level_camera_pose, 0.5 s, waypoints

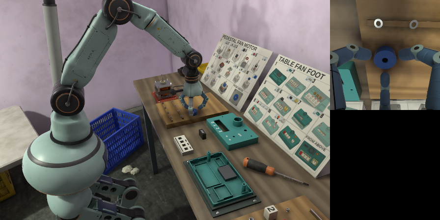R 74 592 999, -1 100 0, 23 0 97, 49, tips 0 -33 133, 28 16 133, -28 16 134. Base. Camera 633, -5 50 87, 100 9 0
R518648500499600500523500597049t500500500i500500500m500500500 B500500500

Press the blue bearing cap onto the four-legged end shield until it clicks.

R518650500499600500523500597043t500506499i496498499m504498499
